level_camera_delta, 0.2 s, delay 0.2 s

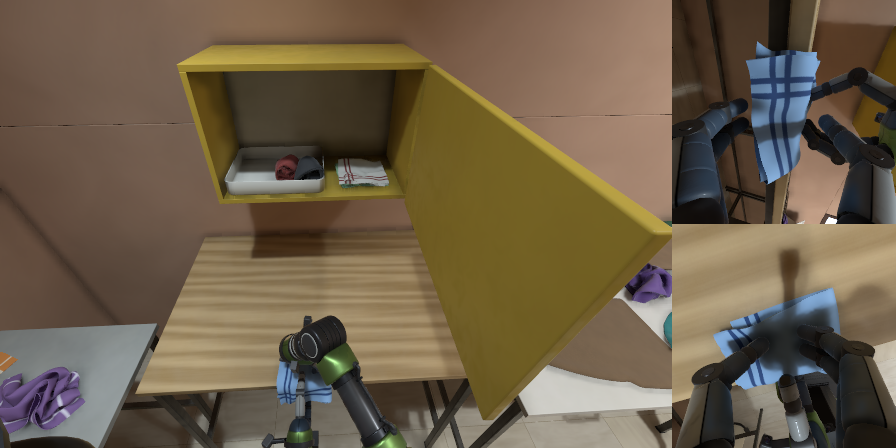R -80 777 363, 7 98 18, 99 -4 -15, 31, tips 0 -25 145, 12 22 146, -12 24 146. L -86 810 311, -4 21 98, 0 -98 21, 78, tips 0 48 145, 12 -47 146, -12 -47 146. Base. Head 7 39. Camera 1576, 0 63 78, 100 0 0

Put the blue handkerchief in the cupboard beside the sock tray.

R500502499500500500501t500499501i500501501m500500501 L501490509500500500491t500497500i500503500m500503500 B500500500
